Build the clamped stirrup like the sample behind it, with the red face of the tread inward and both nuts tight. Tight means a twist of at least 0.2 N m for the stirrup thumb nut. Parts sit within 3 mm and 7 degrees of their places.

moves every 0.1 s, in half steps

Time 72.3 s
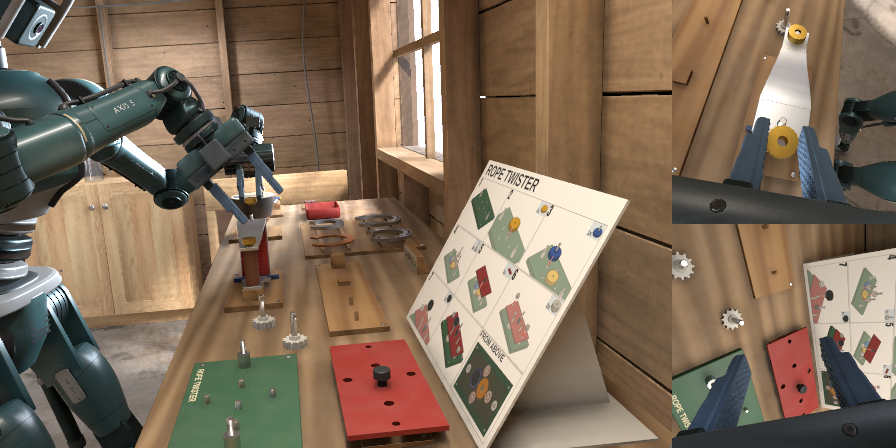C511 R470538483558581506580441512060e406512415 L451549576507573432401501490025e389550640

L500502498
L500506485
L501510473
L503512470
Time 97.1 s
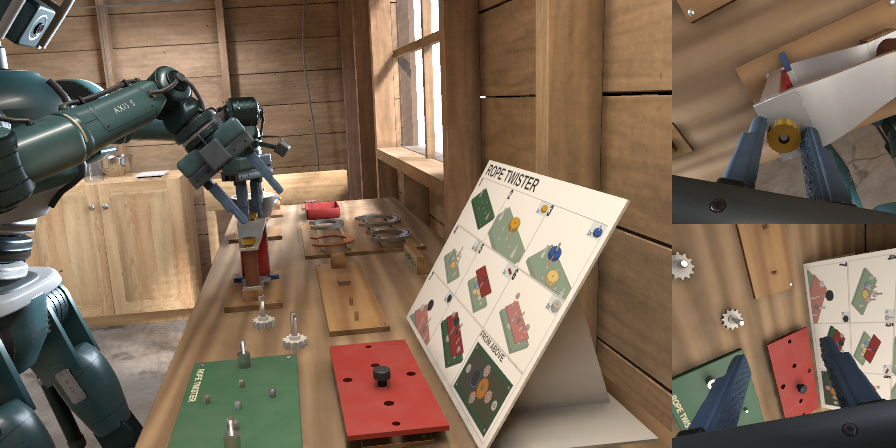C511 R470538483558581506580441512060e406512415 L452558571500600500448500414035e418514637

hold
L500500500500474500500
L500500500500430500500
L500500500500398500500e500496500
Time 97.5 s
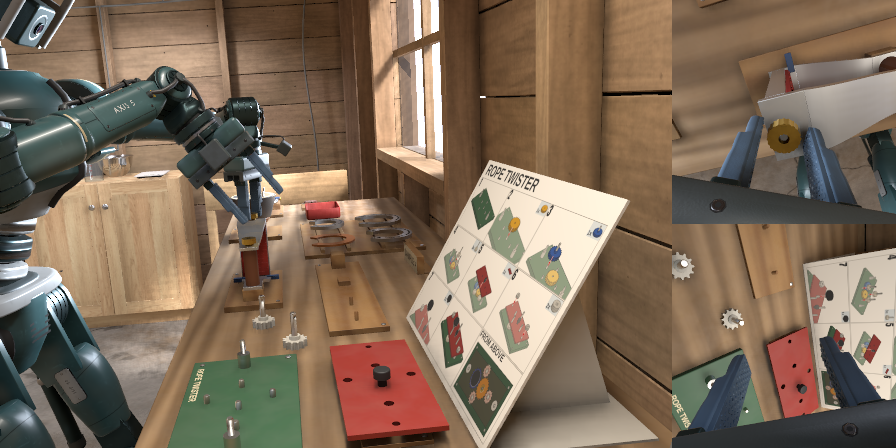C511 R470538483558581506580441512060e406512415 L452558571500600500471500404035e418514637

L500500500500390502500
L500500500500388502500
L500500500500388500500
L500500500500388500500
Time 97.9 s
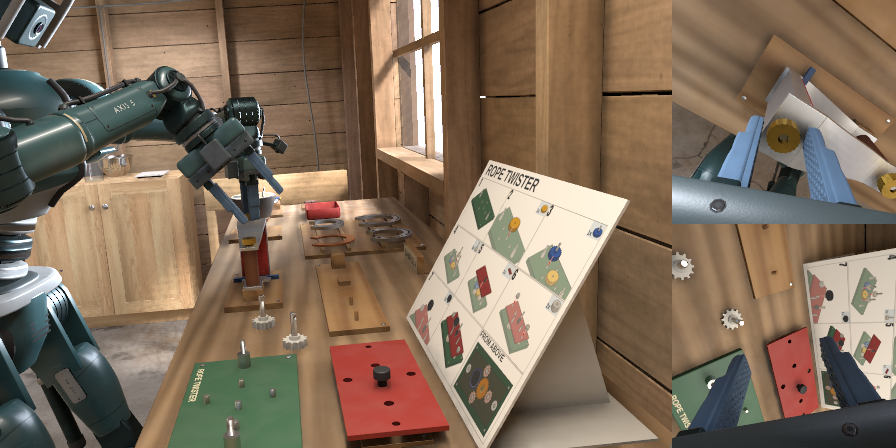C511 R470538483558581506580441512060e406512415 L452558571500600500553500415035e418515637

L500500500500388502500
L500500500500386502500
L500500500500386500500
L500500500500388500500e500498500
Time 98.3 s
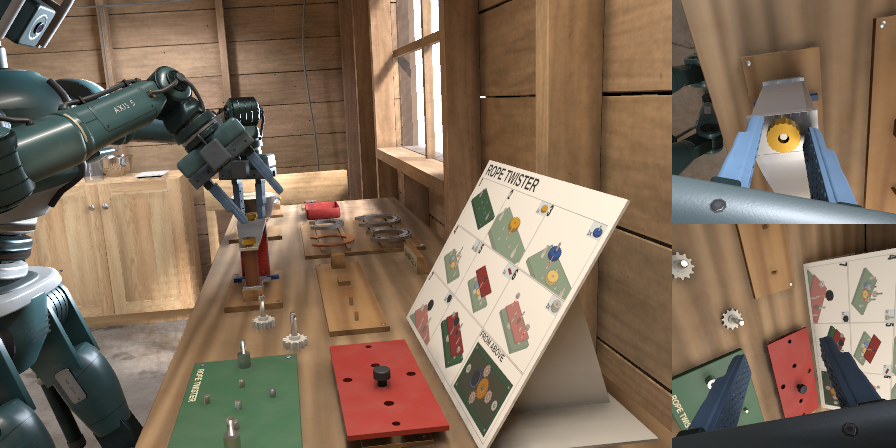C511 R470538483558581506580441512060e406512415 L452558571500600500599500485035e418516637

L500500500500388502500
L500500500500388502500
L500500500500388502500
L500500500500388502500
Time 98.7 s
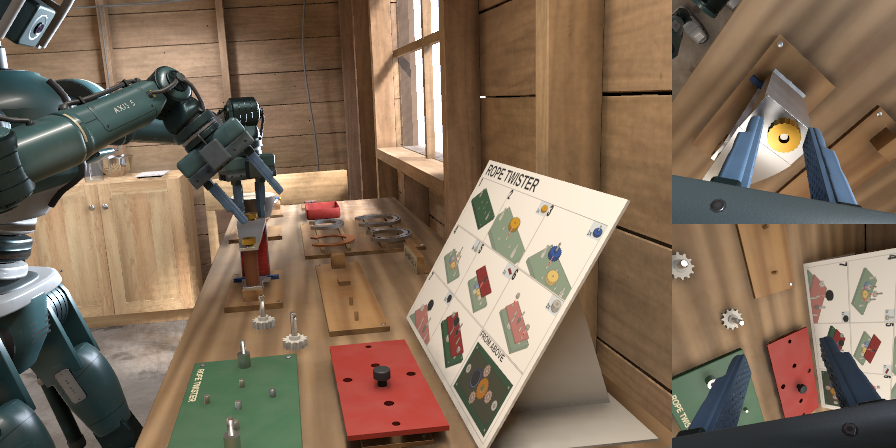C511 R470538483558581506580441512060e406512415 L452558571500600500576500565035e418517637

L500500500500390500500
L500500500500386500500
L500500500500388502500e500500500
L500500500500388502500
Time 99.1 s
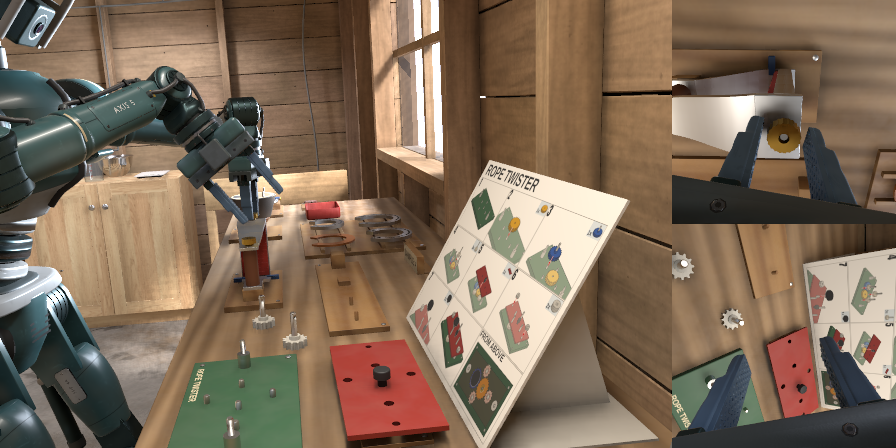C511 R470537483559581506580441512060e406512415 L452558571500600500501500600035e418518637

L500500500500388502500
L500500500500388502500
L500500500500388500500
L500500500500388500500e500504498
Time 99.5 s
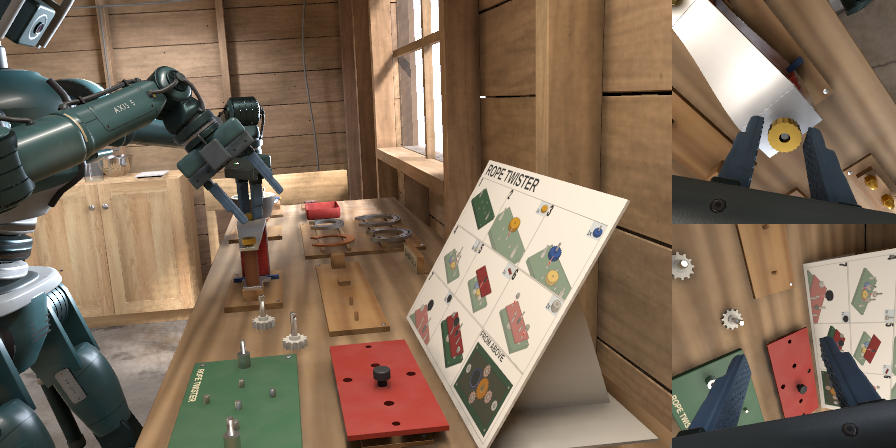C511 R470538483558581506580441512060e406512415 L452558571500600500425500566035e418520636

L500500500500388502500
L500500500500414500482
L500500500500458500500
hold
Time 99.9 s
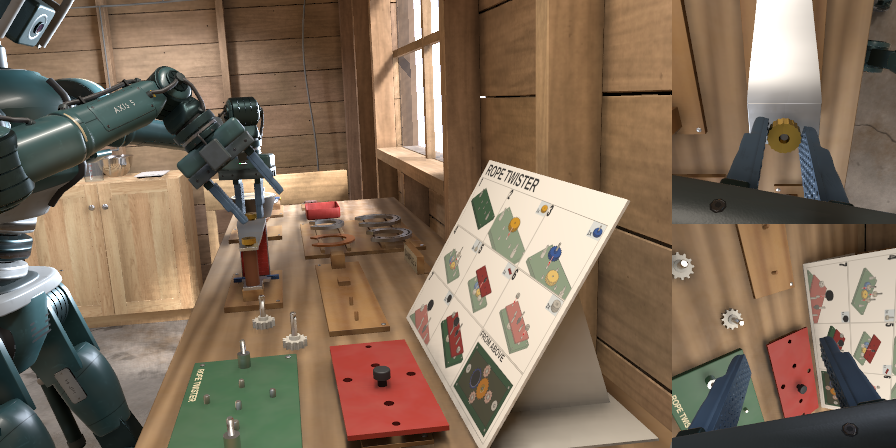C511 R470538483558581506580441512060e406512415 L452558571500600500401500511026e418520636

hold
hold
L500500500500500500491
L500500500500526500500
L500500500500572500500
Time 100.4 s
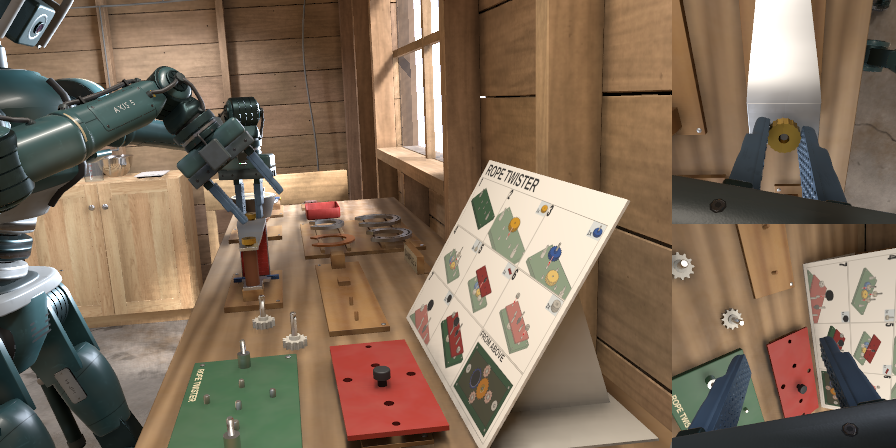C511 R470538483558581506580441512060e406512415 L452558571500600500402500519025e418520636

L500500500500602500500e502488501
L500500500500610498500
L500500500500612498500
L500500500500612498500
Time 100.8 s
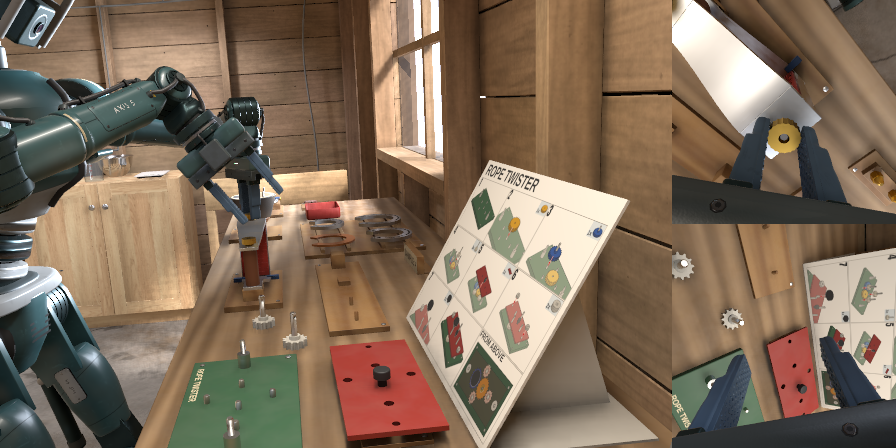C511 R470538482558581506580441512060e406512415 L452558571500600500446500584025e418519636

L500500500500614498500
L500500500500612498500
L500500500498610499500e499488504
L500500500498614499500
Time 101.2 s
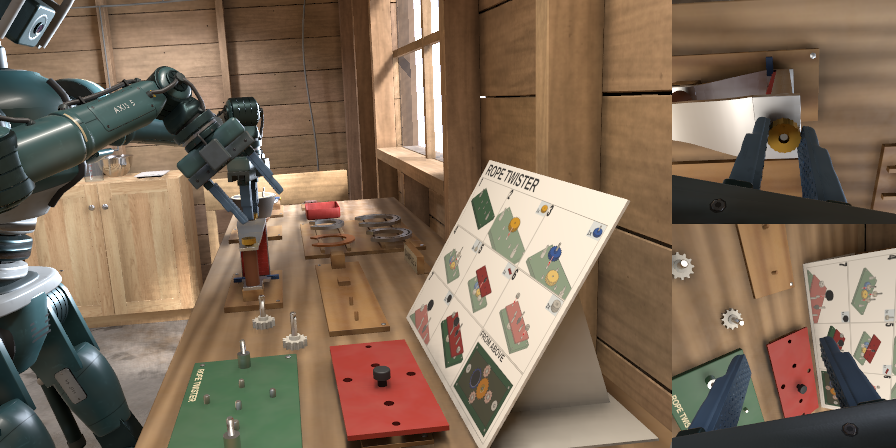C511 R470538483558581506580441512060e406512415 L452558571500600500528500596025e418517637

L500500500500614500500
L500500500500612500500
L500500500500612498500
L500500500500610498500
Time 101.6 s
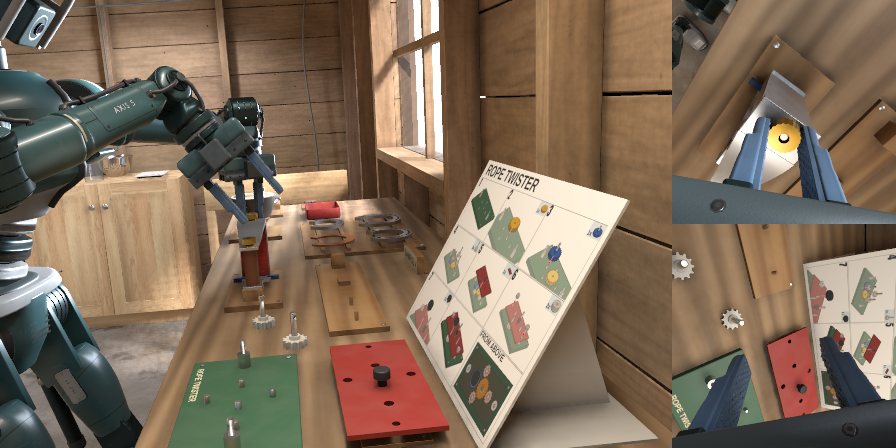C511 R470538483558581506580441512060e406512415 L452558571500600500591500541025e418517637

L500500500500610500500
L500500500500612500500e500490502
L500500500500612498500
L500500500500612498500
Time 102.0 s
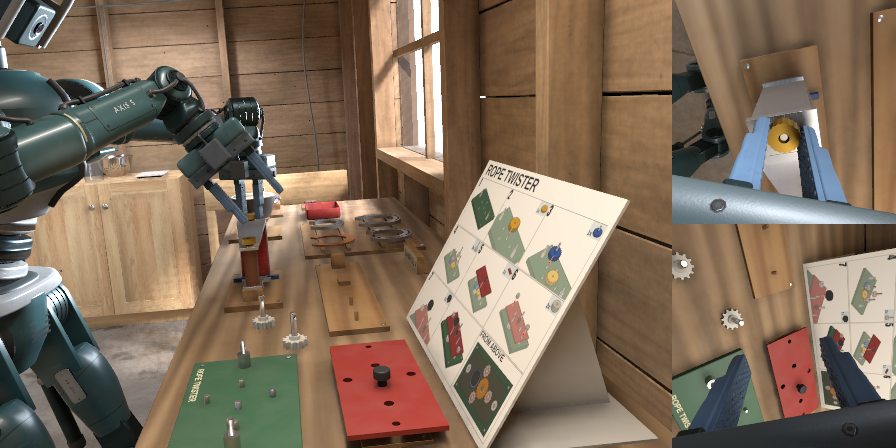C511 R470537483559581506580441512060e406512415 L452558571500600500591500459025e418515637

L500500500500614498500
L500500500500612498500
L500500500498612499500
L500500500498612499500e499492502
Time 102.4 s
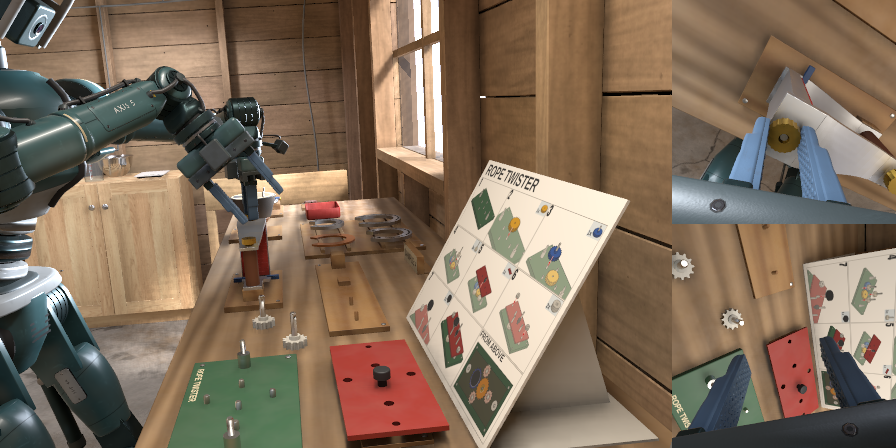C511 R470538483558581506580441512060e406512415 L452558571500600500528500404025e418515637

L500500500498612499500
L500500500498612499500
L500500500500588500500
L500500500500542500500
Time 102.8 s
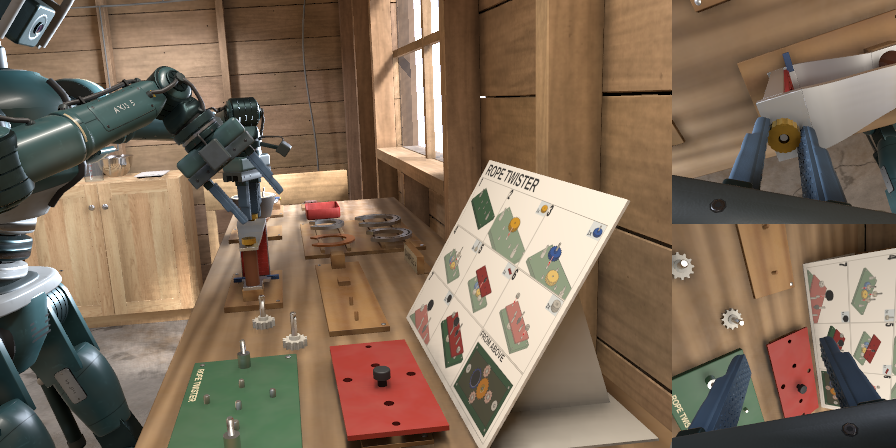C511 R470538483558581506580441512060e406512415 L452558571500600500453500412025e418514637

hold
hold
L500500500500516500500
L500500500500530500500
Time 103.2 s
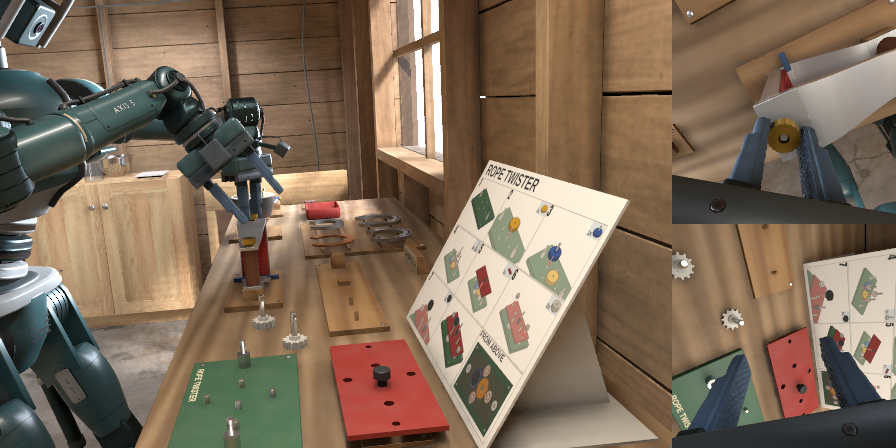C511 R470538483558581506580441512060e406512415 L452558571500600500445500417025e418514637

L500500500498522500500
hold
L500500500500502500500
hold
L500500500500504500500
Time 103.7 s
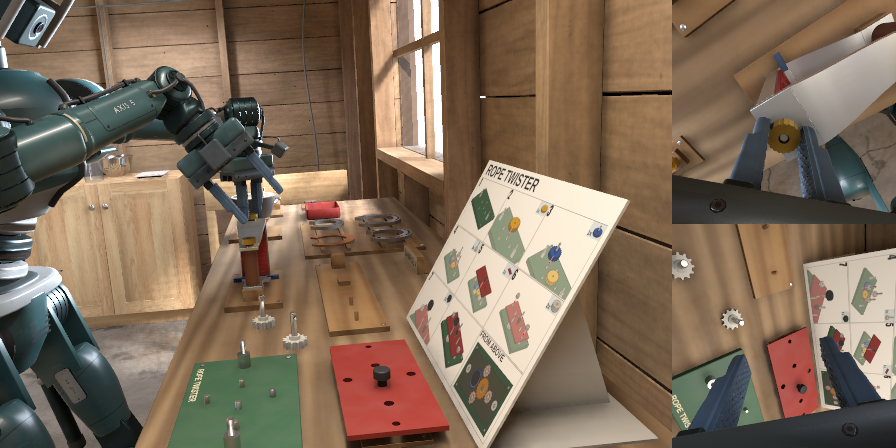C511 R470538483558581506580441512060e406512415 L452558571500600500437500422025e418514637

L500500500500518500500
L500500500500532500500
L500500500500524500500
hold
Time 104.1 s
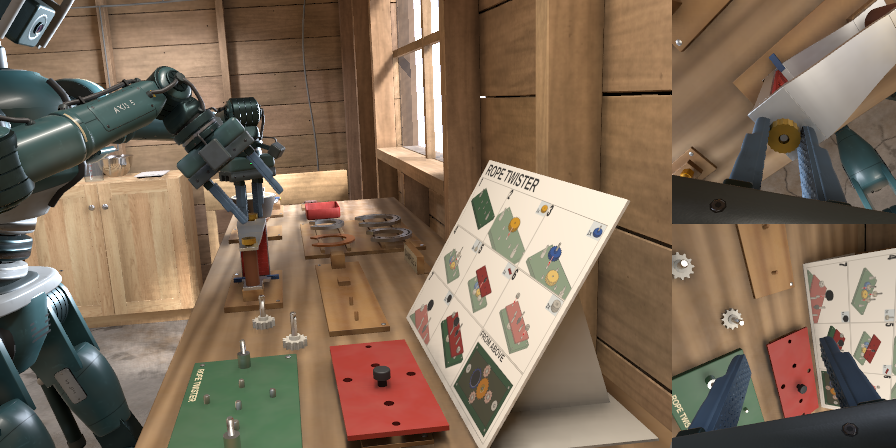C511 R470538483558581506580441512060e406512415 L452558571500600500427500432025e418514637

hold
L500500500500502500517
hold
hold
